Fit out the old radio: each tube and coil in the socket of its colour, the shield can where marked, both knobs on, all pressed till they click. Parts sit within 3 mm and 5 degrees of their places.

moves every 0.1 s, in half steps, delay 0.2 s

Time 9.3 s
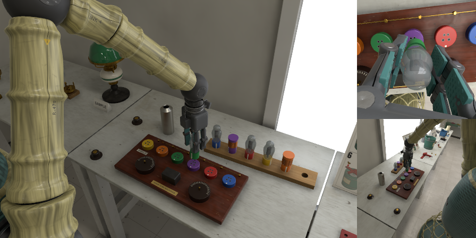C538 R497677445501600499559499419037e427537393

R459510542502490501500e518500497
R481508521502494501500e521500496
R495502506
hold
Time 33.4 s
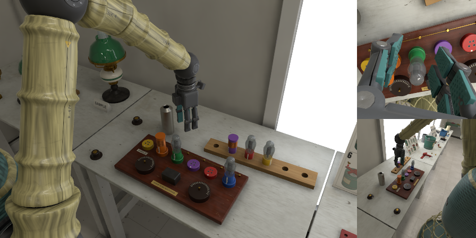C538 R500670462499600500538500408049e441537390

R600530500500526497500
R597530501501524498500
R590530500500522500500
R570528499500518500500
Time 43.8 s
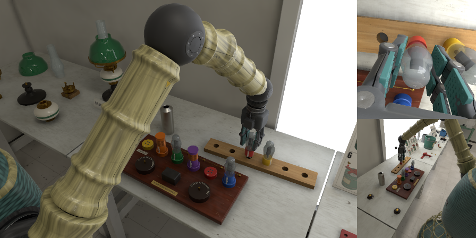C538 R553687453500600500577500436037e489554384

R423470462498506499500
R414474457498506499500
R413478456499504502500
R415482455499504502500
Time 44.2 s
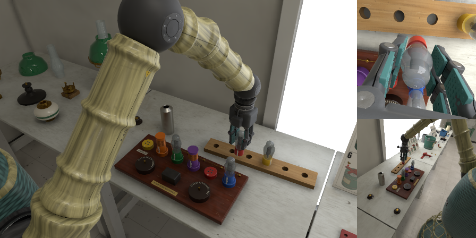C538 R538680445501600500575500434037e477543379

R421488457499506502500
R437496467
R456504478499502502500
R480506489
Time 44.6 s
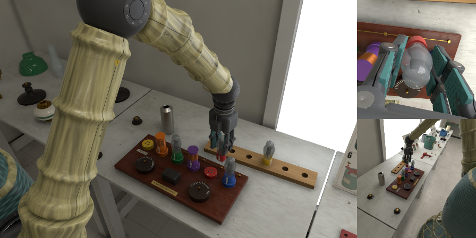C538 R521678437501600500572500431037e465535373

R494502498
hold
hold
R489502491
R478506480
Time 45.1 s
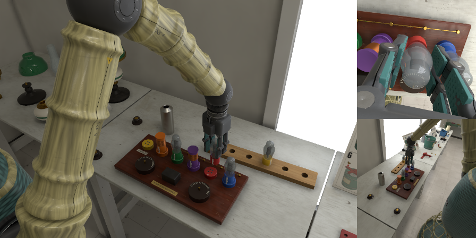C538 R518679435500600500572500431037e464534372

R476514478
R481520482500502500500
R492520491
R497514497
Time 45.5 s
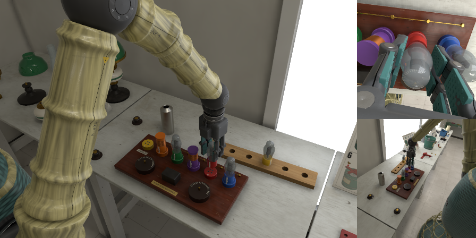C538 R515681432500600500572500431037e463534371

R498512499
R500512500
R500508500
hold
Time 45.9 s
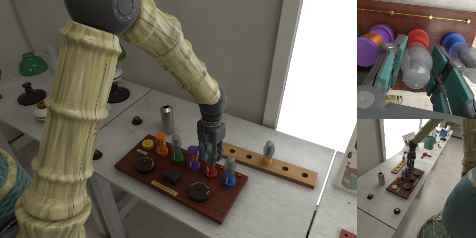C538 R514684431500600500571500430037e464535373

hold
hold
R497508500
R497518500
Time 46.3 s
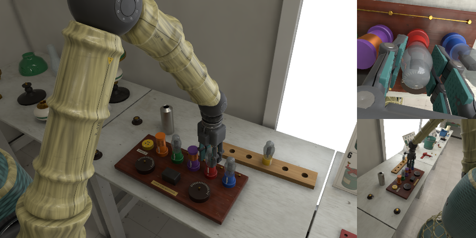C538 R514685431500600500572500430037e464535373

R499522502
R500520500
R497524500
R497528500
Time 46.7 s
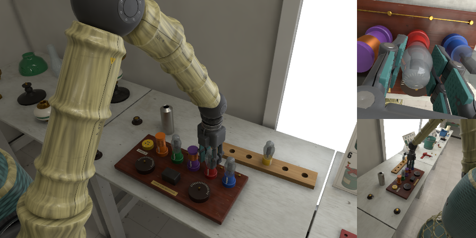C538 R514687431500600500572500430037e466536374

hold
hold
R497520500
R497510500
R497502500
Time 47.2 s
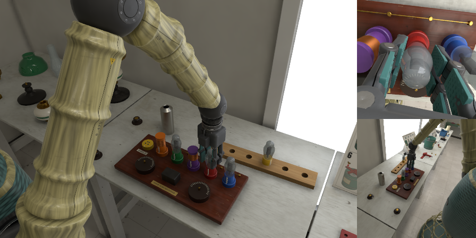C538 R514687431500600501572500430037e466536374

R496496499
R496494499
hold
hold
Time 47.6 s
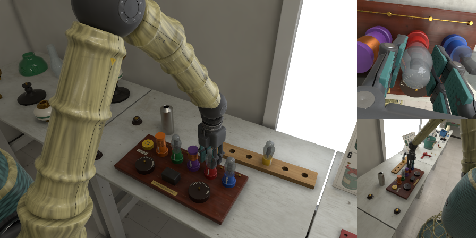C538 R514687431500600501572500430037e465536374

R497494500500500500512
R497496500
R497496500
R499492502
R500470500
